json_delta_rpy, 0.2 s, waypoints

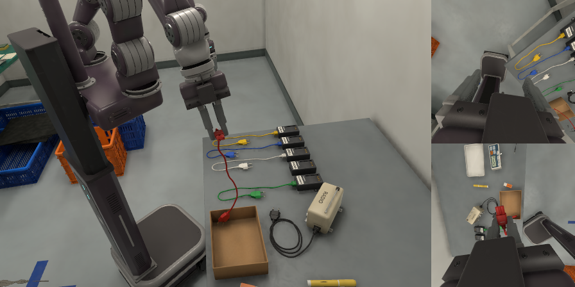R 22 -599 1211, -2 -30 -95, -86 49 -14, 19. L 407 -78 1071, 0 0 -100, 0 -100 0, 94. Camera -323 -1041 1605, 48 63 -61, 74 -66 -11

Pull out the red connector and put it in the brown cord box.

{"right": {"position": {"x": -11.4, "y": -30.0, "z": -26.1}, "rotation": {"roll": 0.9, "pitch": 0.5, "yaw": -0.5}, "grip": 0.00}, "left": {"position": {"x": -0.2, "y": -0.1, "z": 0.1}, "rotation": {"roll": 0.1, "pitch": 0.1, "yaw": 0.0}}}
